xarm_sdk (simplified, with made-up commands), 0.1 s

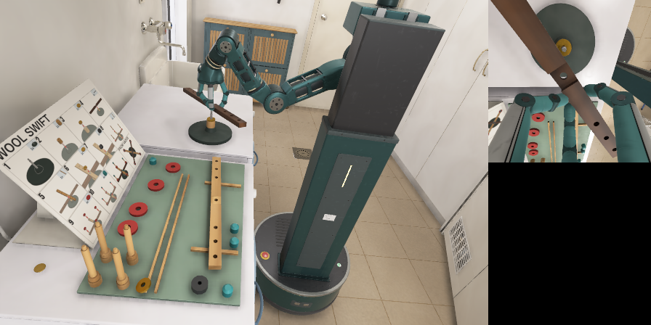R -24 513 158, -6 -10 -99, -41 -90 12, 22, tips 0 -11 145, 30 17 153, -11 6 145. Base. Camera -990 383 621, 81 -1 -58, 7 -99 12
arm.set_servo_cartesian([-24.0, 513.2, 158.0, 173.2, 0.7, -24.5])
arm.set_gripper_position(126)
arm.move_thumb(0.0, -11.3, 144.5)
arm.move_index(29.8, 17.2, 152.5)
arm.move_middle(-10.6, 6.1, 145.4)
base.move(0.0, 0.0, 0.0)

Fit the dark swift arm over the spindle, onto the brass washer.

arm.set_servo_cartesian([-10.2, 510.2, 148.6, 175.0, -1.5, -20.5])
arm.set_gripper_position(41)
arm.move_thumb(0.0, 0.0, 137.5)
arm.move_index(-13.3, -7.9, 122.6)
arm.move_middle(10.1, -5.7, 128.6)
base.move(-0.2, 0.0, 0.0)
